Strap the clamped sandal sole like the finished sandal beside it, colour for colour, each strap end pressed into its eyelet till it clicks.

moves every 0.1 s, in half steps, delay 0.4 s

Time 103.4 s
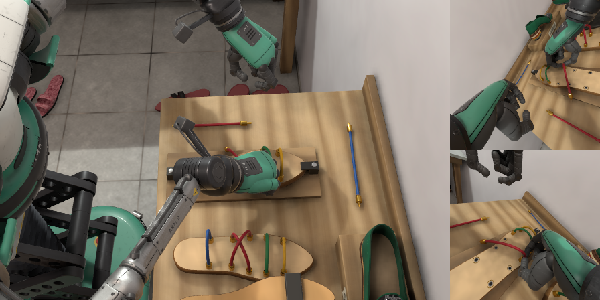C557 R504725375499599513589495546000t518537605i519552606m506545563r490543556l478542551e444660284 L505705421500600500416500554007t518469606i518437607m506457574r490460566l478461559e429673496

R502494500i499509501m500500502r500500502
R504492496t500499500m500499503r500500502l500500502e496492500
R508488490m500500502r500500502e492488496 L500502500
R510482484i499503501m500501503r500500502l500500502e492494494 L496504494502494500500
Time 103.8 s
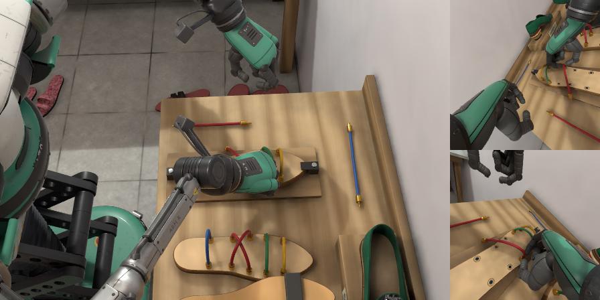C557 R504724375498599513589496546005t517532606i518560607m506543570r490541562l479540556e444660284 L505705421500600500416500554007t518469606i518437607m506457574r490460566l478461559e429673496

R514474476r500500502e488498486 L490506488504486500500
R510472466498498500500i499502501e482500478 L482518476510472498500
R504468460496494498500i499500501l500499501e476494476 L476524464514462496500
R496460446492490498500i500497500 L470528458516454496500
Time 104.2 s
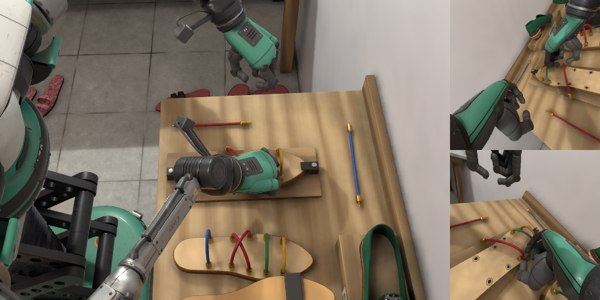C557 R505722373498599513589496546009t517531606i518565608m506543573r490541565l478540558e443658283 L504706421500600501415500552007t518469606i518437607m506457574r490460566l478461559e430674496

R490454432488486498500 L468528456518450496500
R489450424488482498500i500497499l501500500 L468528456518450496500e556472438
R488452426488482498500i500498499 L470528456518450496500e561472424
R490462442490486498500 L472530458518452496500e559478420
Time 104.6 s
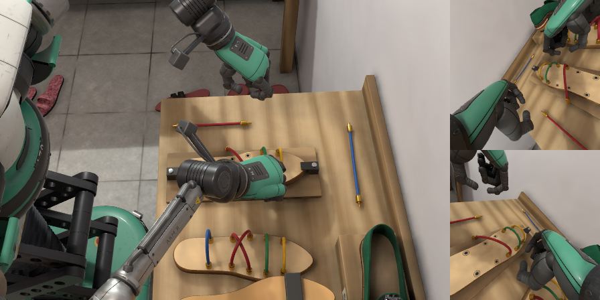C557 R506715364499600509587497550009t517531606i517565609m506543574r490541566l478539559e438658278 L500711414501599510404498527007t518469606i518437607m506457574r490460566l478461559e434671492

R494474462492490500500 L474530460516454496500e555486418
R496488482 L482534468512466498500e542496430
L490534476508478500500
L496528486
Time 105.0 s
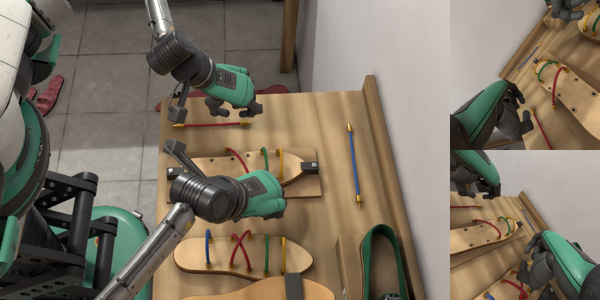C557 R504707351500600502581499558008t517531606i518563608m506543574r490541566l479539559e430659271 L494715407498598521400499497007t518469606i518437607m506457574r490460566l478461559e446666478

R500500502 L498518492500496500500
L500508498
hold
L500500500
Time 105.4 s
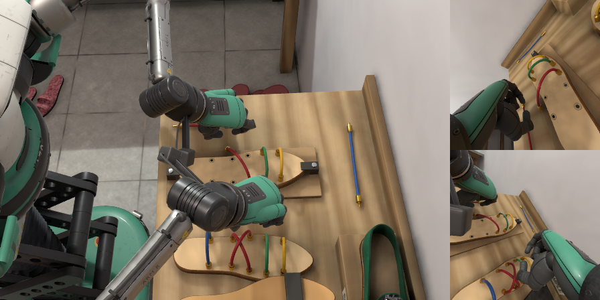C557 R504705348500600500580500560008t517531606i518563608m506543574r490541566l479539559e429659270 L492722402495596527402501479007t518469606i518437607m506457574r490460566l478461559e453667467

hold
hold
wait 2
L500504498
L502510494
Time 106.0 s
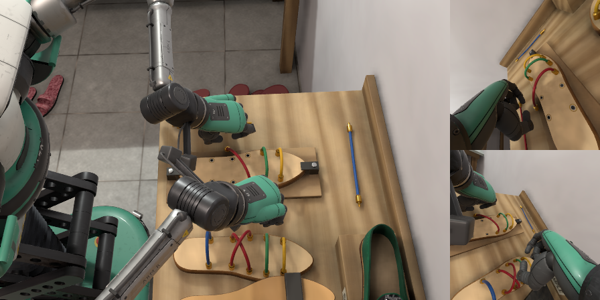C557 R504705349500600500580500560008t517531606i518563608m506543574r490541566l479539559e429659270 L492723402495596527402501479007t518469606i518437607m506457574r490460566l478461559e453667467

L502516490
L502520488
L502518488
L502514490
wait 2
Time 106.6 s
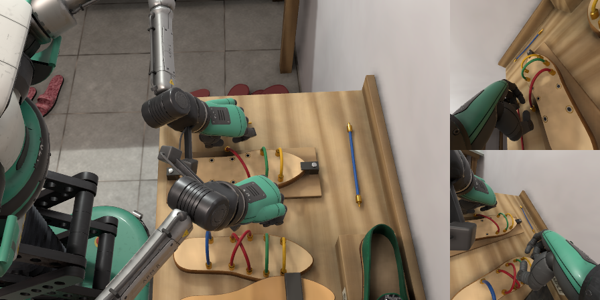C557 R504705349500600500580500560008t517531606i518563608m506543574r490541566l479539559e429659270 L492726400495596527402501479007t518469606i518437607m506457574r490460566l478461559e454669465

hold
Lt499498500i500502500
L500500500t500495500i501505500
hold
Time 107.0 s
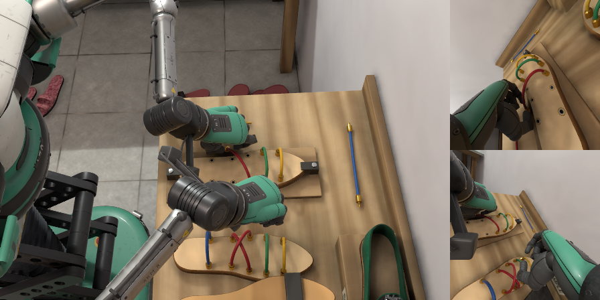C557 R504705349500600500580500560008t517531606i518563608m506543574r490541566l479539559e429659270 L493728399495596527402501479007t518469606i518437607m506457574r490460566l478461559e455669464

Li500505500
Li500505500
Lt500499500
Lt500503500i501505500
Li501505500
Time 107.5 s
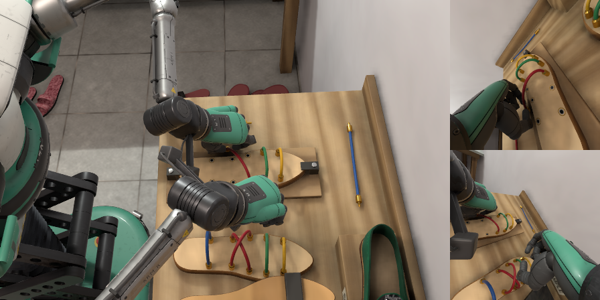C557 R504705349500600500580500560008t517531606i518563608m506543574r490541566l479539559e429659270 L493728399495596527402501479001t518465606i519442608m506457574r490460566l478461559e455669464

Li501505499
Lt500497500i500501499
Lt500494498i500502497m500500498r500500498l501500498
Li500503498m500500497r500500497
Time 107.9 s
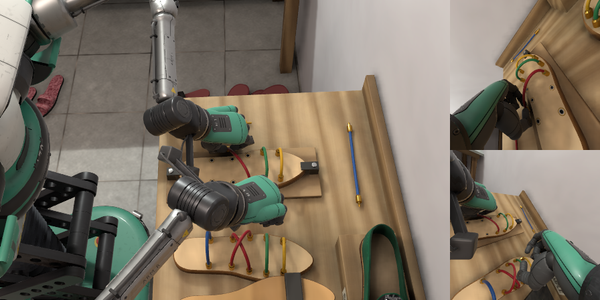C557 R504705349500600500580500560008t517531606i518563608m506543574r490541566l479539559e429659270 L493728399495596527402501479000t518466606i519446608m506457574r490460566l478461559e455669464

Lt500495498m500500497l501500497
Lm500500497r500500497
Lm500500497l500499498
Lm500500497r500499498l500499498
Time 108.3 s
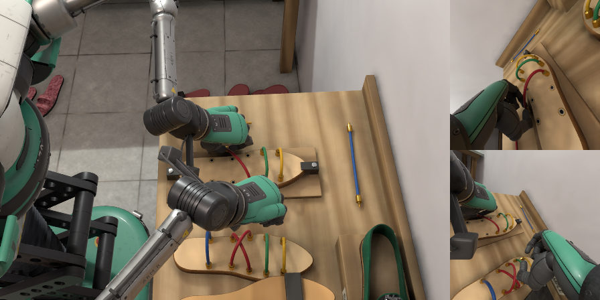C557 R504705349500600500580500560008t517531606i518563608m506543574r490541566l479539559e429659270 L493728399495596527402501479000t518465606i519448608m506457573r490460564l479461558e455669464

Lm500500497r500499498
Ll500499498
L500496500498502500500r500499498
L500486500494508500500
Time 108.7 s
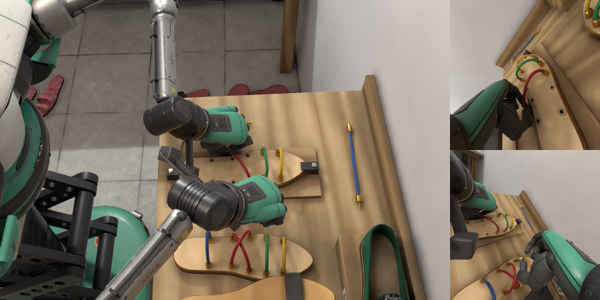C557 R504705349500600500580500560008t517531606i518563608m506543574r490541566l479539559e429659270 L493728399495596527402501479000t518465606i519448608m507456569r490459561l479460555e455669464

L500472502486514498500t500496499
L498460502480520498500
L498458500474524498500
L500466494472526498500m500499499e468504554
L504480488472528498500t500496498i501504498e468508554
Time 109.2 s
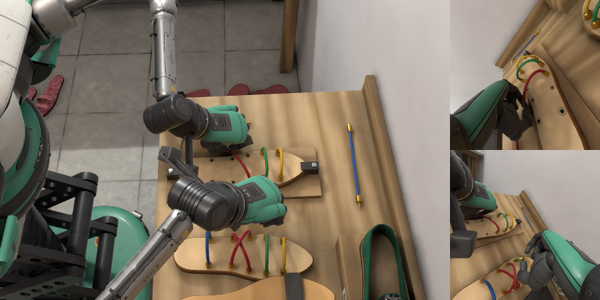C557 R504705349500600500580500560008t517531606i518563608m506543574r490541566l479539559e429659270 L493726398496597524402500482000t518465606i519448608m507456567r490458559l478459553e453669467

L504490484472528498500
L506498484472526498500m500500499
L506498484472526498500
L506500486476522498500
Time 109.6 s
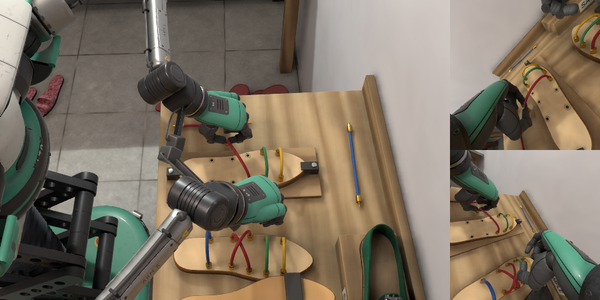C557 R504705349500600500580500560008t517531606i518563608m506543574r490541566l479539559e429659270 L493719397500600507400501499000t518464606i519448608m507456566r490458559l478459553e447670478

L504504490482516498500m500500501
L502502492490510498500
L500502496496504500500r500500501
L500500498l500501501
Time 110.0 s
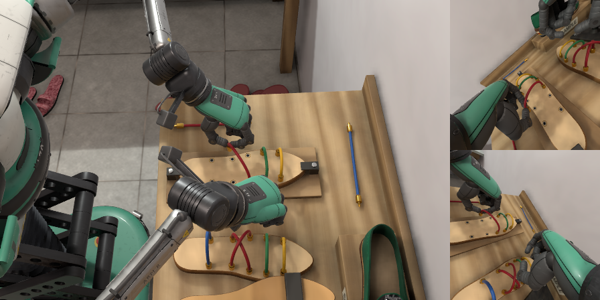C557 R504705349500600500580500560008t517531606i518563608m506543574r490541566l479539559e429659270 L494719393501599488402503517000t518464606i519448608m507456565r490458559l478459553e442675485

hold
Lm500500501
hold
hold
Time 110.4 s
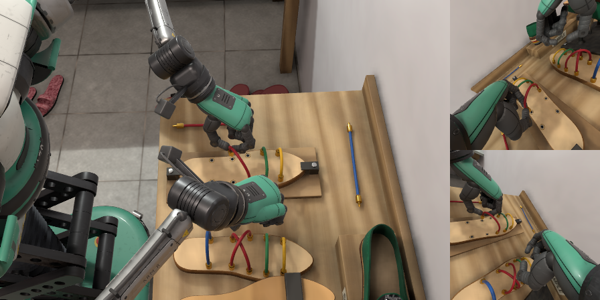C557 R504705349500600500580500560008t517531606i518563608m506543574r490541566l479539559e429659270 L495719392501598482403505523000t518464606i519448608m507456566r490458559l478459553e441676487

hold
L500504500
L500508500
L500510500
L500510500
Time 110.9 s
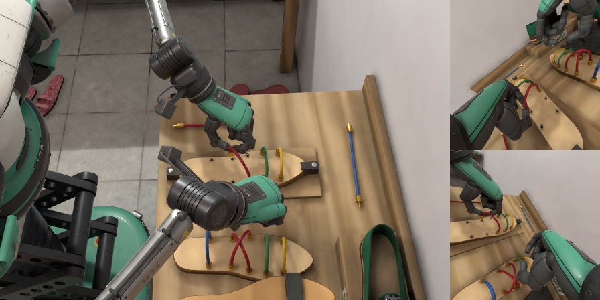C557 R504705349500600500580500560008t517531606i518563608m506543574r490541566l479539559e429659270 L495719392501598482403505523000t518464606i519448608m507456567r490458560l478460554e441676487

L500508500
L500508500
hold
hold
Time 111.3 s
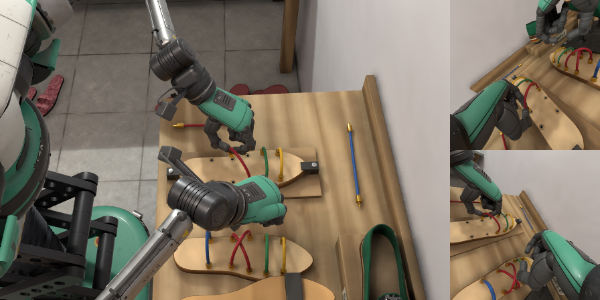C557 R504705349500600500580500560008t517531606i518563608m506543574r490541566l479539559e429659270 L495721392501598482403505523000t518464606i519448608m507456567r490458560l478460554e441677487

hold
hold
hold
hold
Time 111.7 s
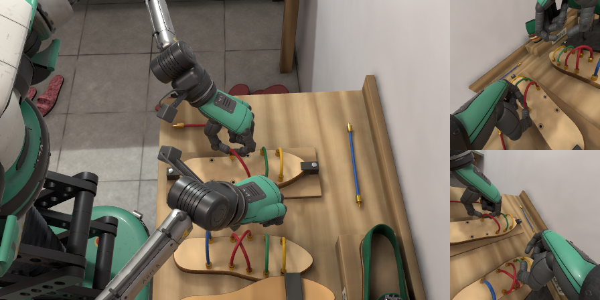C557 R503705349500600500580500560008t517531606i518563608m506543574r490541566l479539559e429659270 L495722392501598482403505523000t518464606i519448608m507456567r490458560l478460554e441678487

hold
L502502500
L504502500
L502506500
L500510500
L500514502
L500518502
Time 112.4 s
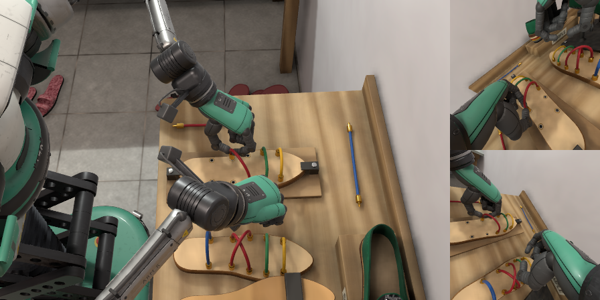C557 R503705349500600500580500560008t517531606i518563608m506543574r490541566l479539559e429659270 L495722392501598482403505523000t518464606i519448608m507456567r490458560l478460554e441678487

L500520502
L500522500t500495499
L500524500
L500524500
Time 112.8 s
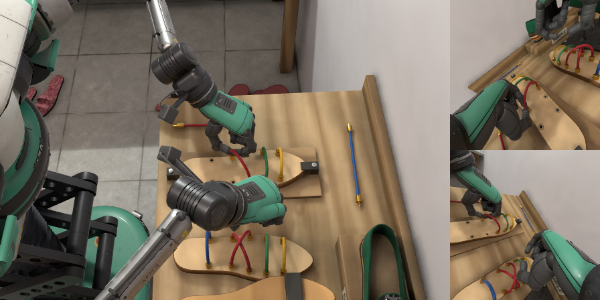C557 R503705349500600500580500560008t517531606i518563608m506543574r490541566l479539559e429659270 L496723392502598482403506523000t518464606i520448607m507456567r490458560l478460554e441678487

L500524502
L500524502
hold
hold
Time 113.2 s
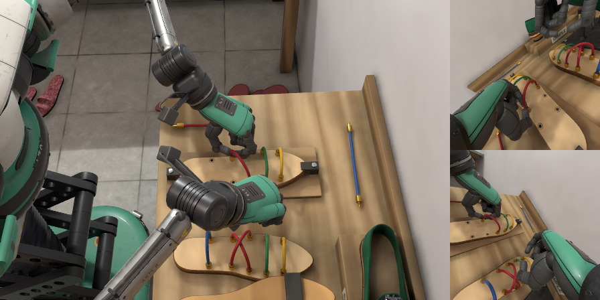C557 R503705349500600500580500560008t517531606i518563608m506543574r490541566l479539559e429659270 L496724392502598481403506523000t518464605i520448607m507456567r490458560l478460554e441679487

L500512502t500496500m500501501
L500504502t500498500i499500500m500501502r500501502l501500502e500490498
L500500502t500504502i499493501m500501505r500501504l500500502e500492498
L500496502t499507502i498487501m500500505r500501505e500494498
Lt499508503i498488501m499500505r500501504l500500502
L500492500t500504500i499493500r500500502
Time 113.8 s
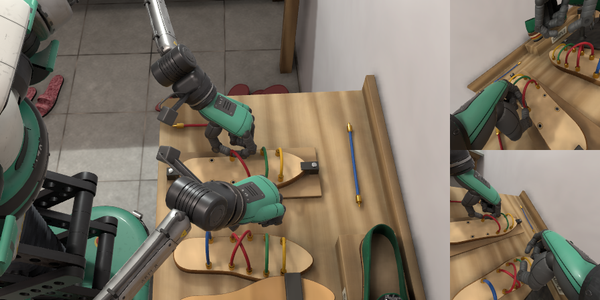C557 R503705348500600500580500560008t517531606i518563608m506543574r490541566l479539559e429659270 L495724392501598482403505523000t518464605i519448607m507456568r490458560l478460555e441679487

L500492504m500500501r500500501l500500502
L502488510t500500499
L504484520l500500501
L506480524l501501501
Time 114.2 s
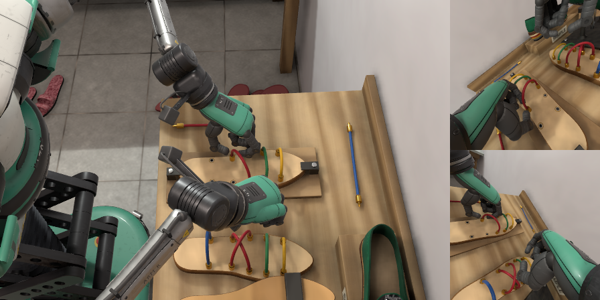C557 R504705349500600500580500560008t517531606i518563608m506543574r490541566l479539559e429659270 L496724392501598482403505523010t517471608i517435608m506457574r490460565l478460557e441678487

L506482526500508500500l501501501
L506486524502516498500
L508494524504530496500
L508500524506542496500
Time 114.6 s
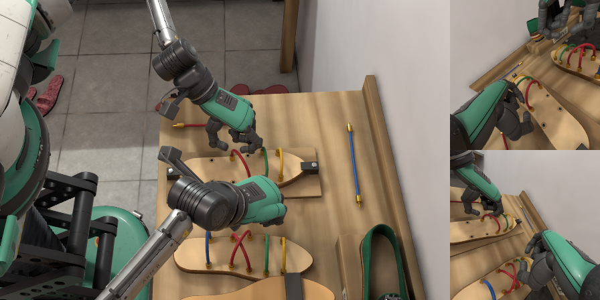C557 R504705349500600500580500560008t517531606i518563608m506543574r490541566l479539559e429659270 L496721395501598482403505523011t517472607i517434607m506457574r490460566l478460559e439677489

L506504526506552496500
L506502528506556494500
L508502528506558494500
L508504526508558494500e496504504
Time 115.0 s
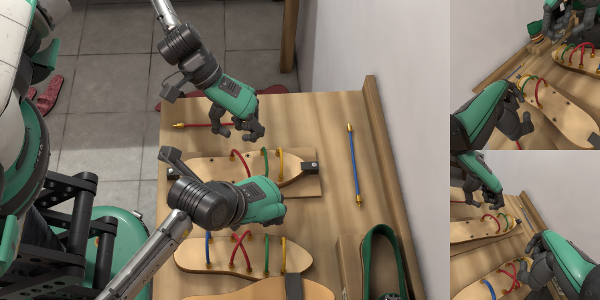C557 R504705349500600500580500560008t517531606i518563608m506543574r490541566l479539559e429659270 L497719400500599484407506537011t517472607i517434607m506457574r490460566l479461559e435678493

L508504526508558494500
L506504528508556494500
L506504528508556494500
L506506528508556494500
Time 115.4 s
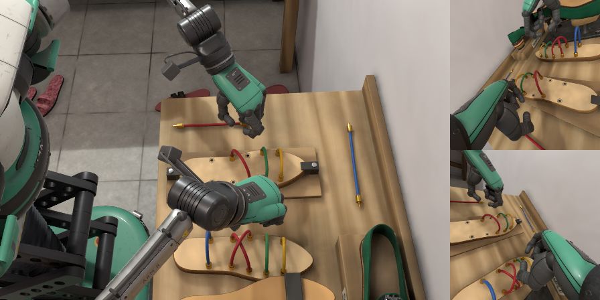C557 R503705349500600500580500560008t517531606i518563608m506543574r490541566l479539559e429659270 L499720406497599490432506573011t517472607i517434607m506457574r490460566l479461559e432680495

L506512526508554496500
L506520524506546496500
L504530520504536496500
L504536518504528498500
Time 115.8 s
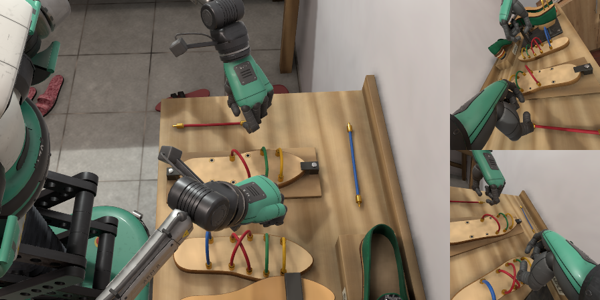C557 R504705349500600500580500560008t517531606i518563608m506543574r490541566l479539559e429659270 L500721411498600495460504592011t517472607i517434607m506457574r490460566l479461559e434682494

L502532512504518498500e506504494
L502522508502510498500
hold
L500504502500502500500
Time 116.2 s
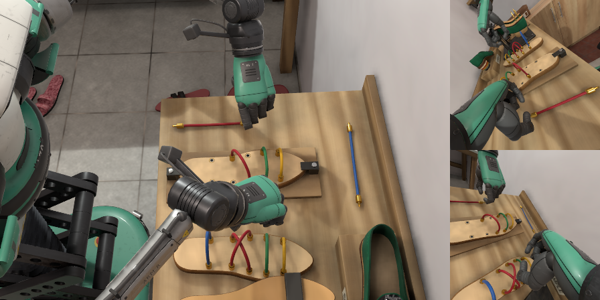C557 R504705349500600500580500560008t517531606i518563608m506543574r490541566l479539559e429659270 L501725416500600499489501599011t517472607i517434607m506457574r490460566l479461559e437685492

hold
hold
hold
hold
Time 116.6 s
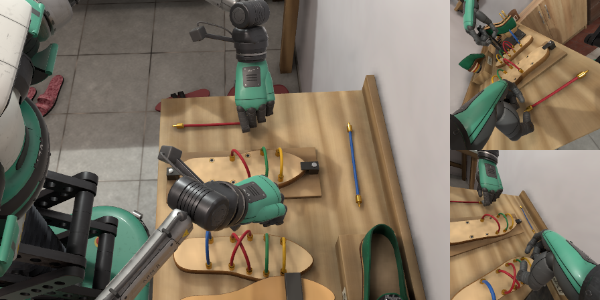C557 R504705349500600500580500560008t517531606i518563608m506543574r490541566l479539559e429659270 L501729417500600500496500600011t517472607i517434607m506457574r490460566l479461559e437685491

hold
L498502500
L498506498
L498510498
L498512498
L498512500
L500512500
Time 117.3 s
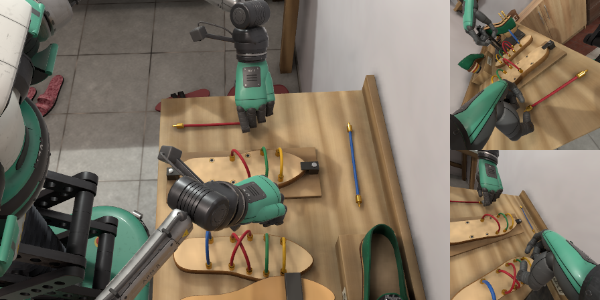C557 R504705349500600500580500560008t517531606i518563608m506543574r490541566l479539559e429659270 L501730417500600500497500600011t517472607i517434607m506457574r490460566l479461559e437685491

L500510500
L500510500
L500508500
L500508500
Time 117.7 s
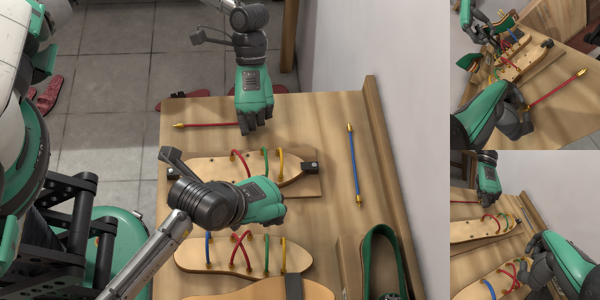C557 R504705349500600500580500560008t517531606i518563608m506543574r490541566l479539559e429659270 L501732417500600500497500600011t517472607i517434607m506457574r490460566l479461559e437686491

L498506500
L498506500
L500500500
L500498500i500501501
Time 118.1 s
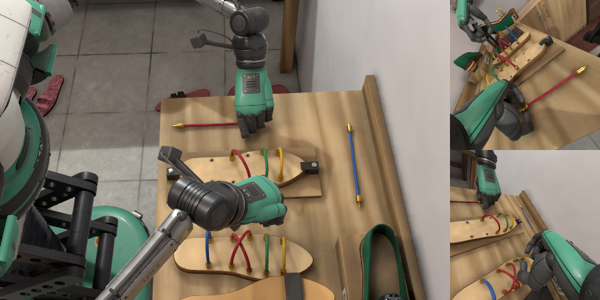C557 R504705349500600500580500560008t517531606i518563608m506543574r490541566l479539559e429659270 L501734417500600500497500600011t517472607i517434607m506457574r490460566l479461559e437687491

hold
hold
hold
hold
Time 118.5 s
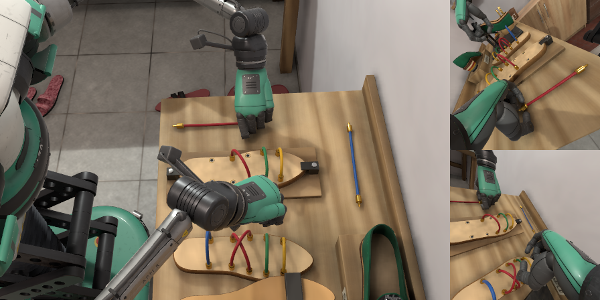C557 R504705349500600500580500560008t517531606i518563608m506543574r490541566l479539559e429659270 L501734417500600500497500600011t517472606i517434607m506457574r490460566l479461559e437687491

L500502500t500496500i500505500
Lt501495500i501505500
Li501505500
Li500505500
Lt500498500i500505500
Li500505500
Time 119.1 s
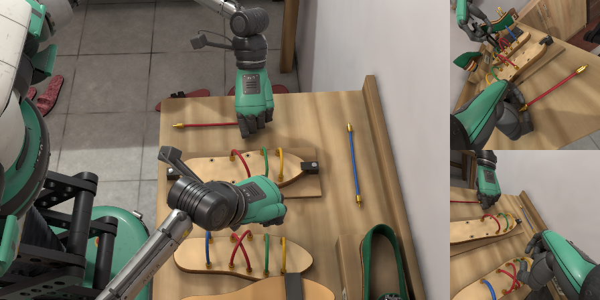C557 R504705349500600500580500560008t517531606i518563608m506543574r490541566l479539559e429659270 L501734417500600500497500600006t517469607i518438608m506457574r490460566l479461559e437687491

Lt499500500i500501500
Lt500499499i500502499m500500499
Lt501497498i501503498m500500497r500500497l500500497
hold
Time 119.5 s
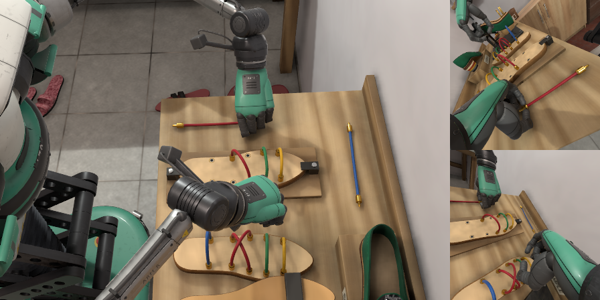C557 R503705349500600500580500560008t517531606i518563608m506543574r490541566l479539559e429659270 L501734417500600500497500600001t518466607i518443608m507457574r490460566l479461559e437687491

Lt500496498i500504498m500500497r500500497
Li500504499m500500497r500500497l501499498
Lm500500497l501499498
Lm500500497r500500497l500499498
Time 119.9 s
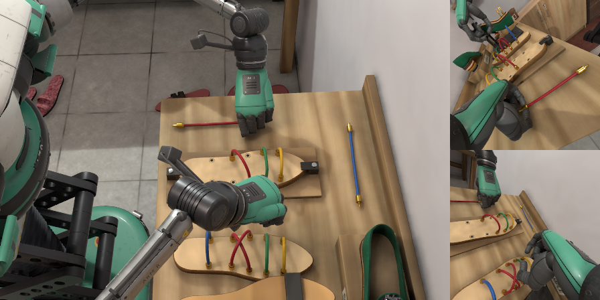C557 R504705349500600500580500560008t517531606i518563608m506543574r490541566l479539559e429659270 L501734417500600500497500600001t518466606i519444607m507457572r490460563l479461557e437687491

Lm500500497l500500498
hold
Lm500499498r499499498l500499498
L498498500
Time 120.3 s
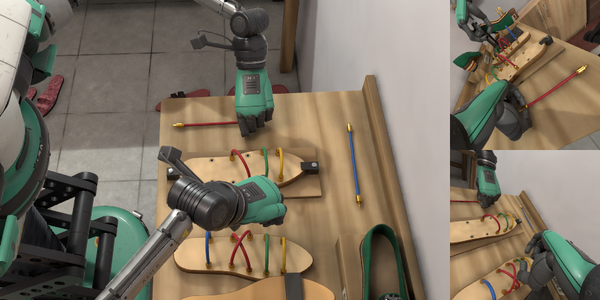C557 R504705349500600500580500560008t517531606i518563608m506543574r490541566l479539559e429659270 L501734417500600500497500600000t518466606i519444608m507457568r491460560l479460555e437687491

L498494500
L496480500500498502500m500500499r500498499
L490462500498494504500
L482442500496490506500
L476424500494488508500
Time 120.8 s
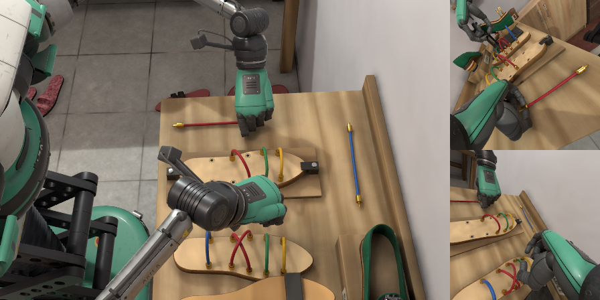C557 R504705349500600500580500560008t517531606i518563608m506543574r490541566l479539559e429659270 L501734417500600500497500600001t518465606i519444608m507456565r490459558l479459552e437687491

L470408500494484512500
L466396500492482516500e482466514
L464392498490478516500e480464514
L464392498490478518500e482468512
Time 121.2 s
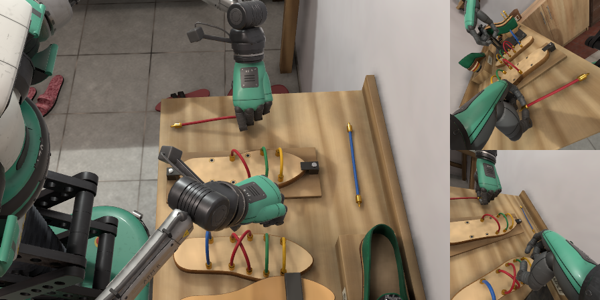C557 R504705349500600500580500560008t517531606i518563608m506543574r490541566l479539559e429659270 L498726417497600498492502600001t518465606i519444608m507456564r490457557l478459552e435685493

L470404492490476518500e486474508
L480420486488472520500
R498498502500504500500 L494440474486470522500
R496502506502508500500 L504460468484468526500
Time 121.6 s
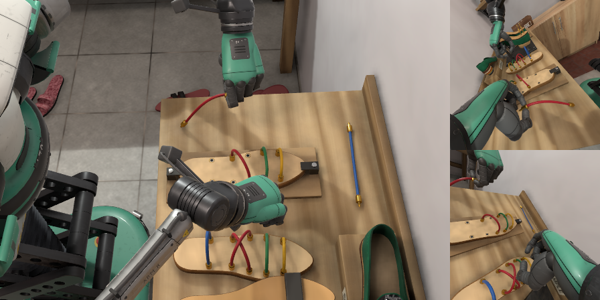C557 R504705349500600500580500560008t517531606i518563608m506543574r490541566l479539559e429659270 L492705416489599491478506597001t518465606i519444608m507456564r490457557l478459552e431678496

R492500512504514498500 L514478460484464526500
R490500518504522498500 L522490456484462528500
R484500524504530498500 L526500450482462528500t501497499i501504498
R482502528506536498500 L528502450482462528500
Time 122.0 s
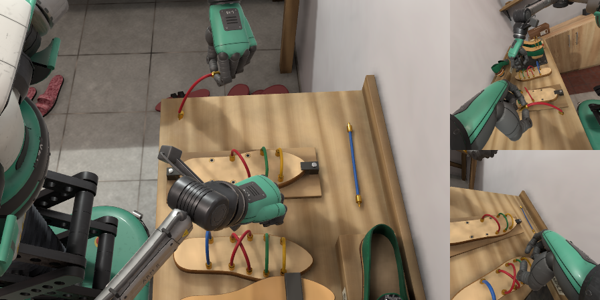C557 R503705349500600500581500558008t517531606i518563608m506543574r490541566l479539559e429659270 L488689411476594477455510589001t518465606i519444608m507456564r490457557l478459552e431675495

R480502530508538498500 L528502452482462526500
R482500530508538496500 L526504452484462526500e510490490
R480500530508538496500 L522508458486466524500e508492492
R480502530508538498500e512470528 L518512466488472520500
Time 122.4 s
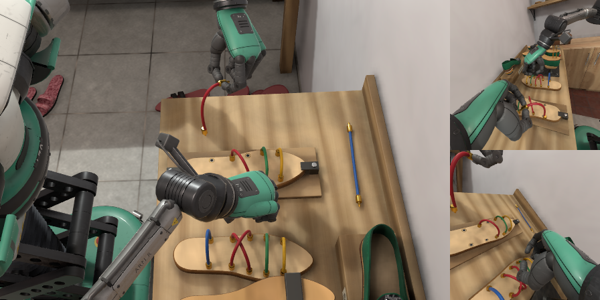C557 R500706354501600504591497542008t517531606i518563608m506543574r490541566l479539559e429656271 L493688401467585459432509573001t518466606i519444608m507456564r490457557l478459552e434675493

R480502530506538498500 L514516474490478514500
R482500530506536498500 L510514482494484508500
R482500528506534498500 L506514490496492504500
R484500524506530498500 L502510496498496502500
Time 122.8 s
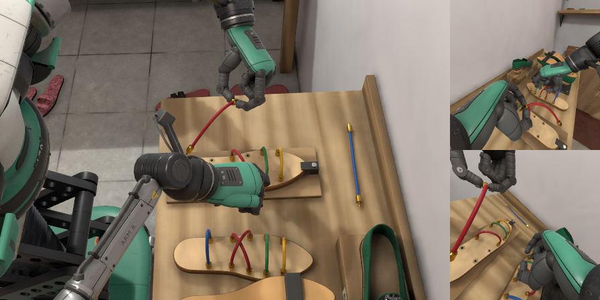C557 R497706359504600508598494520008t517531606i518563608m506543574r490541566l479539559e431652275 L497689393465575444417503556001t518466606i519444608m507456564r490457557l478459552e436674491

R488502518504522500500 L500506500
R492500512504512500500
R496500506502506500500
hold
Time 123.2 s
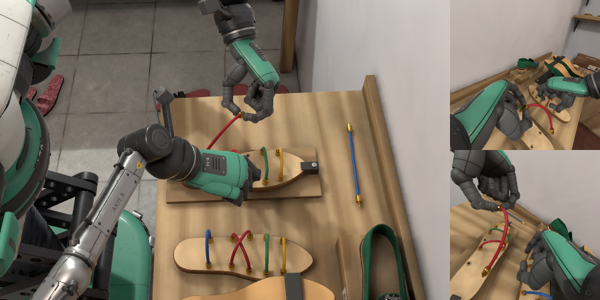C557 R494706365508599511600493495008t517531606i518563608m506543574r490541566l479539559e435647282 L499692389466571438412500548001t518466606i519444608m507456564r490457557l478459552e437675491

hold
hold
hold
hold
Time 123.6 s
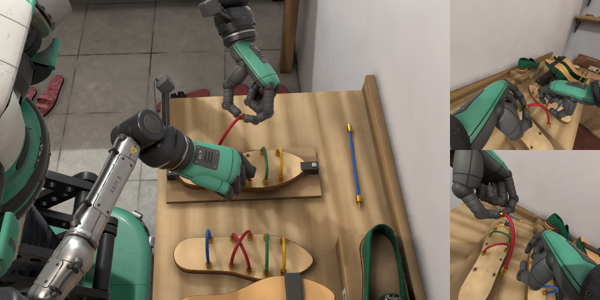C557 R492706367509599512599493486008t517531606i518563608m506543574r490541566l479539559e436646285 L499692389467571438412500547001t518466606i519444608m507456564r490457557l478459552e437675491

hold
hold
hold
hold
